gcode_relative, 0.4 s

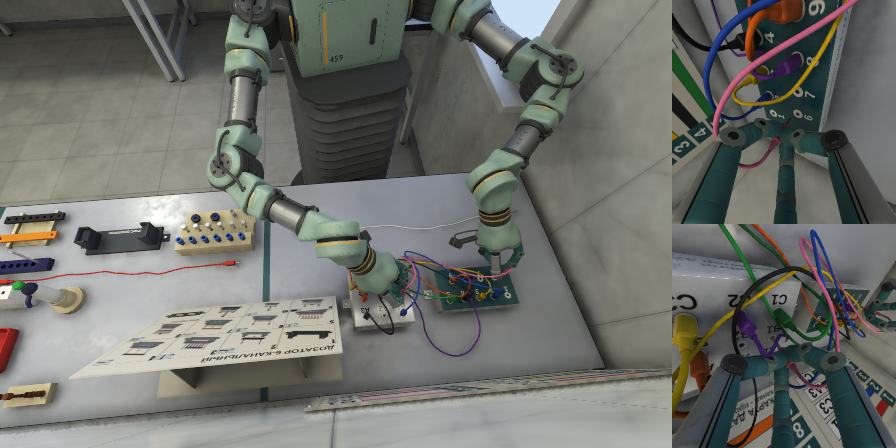R 678 -63 113, 33 51 -79, 44 66 61, 2, tips 0 -4 141, 11 3 144, -11 3 144. L 694 196 89, 58 19 -79, -75 -26 -61, 1, tips 0 3 140, 12 -3 144, -10 -2 144. Base. Camera 802 -242 777, -44 12 -89, 28 96 0

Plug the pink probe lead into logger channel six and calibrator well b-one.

T1 G91 G1 X0.0 Y0.0 Z0.0 A0.0 B0.0 C0.0 S9.8
T2 G91 G1 X-1.6 Y0.3 Z-2.2 A0.0 B0.0 C0.0 S9.7
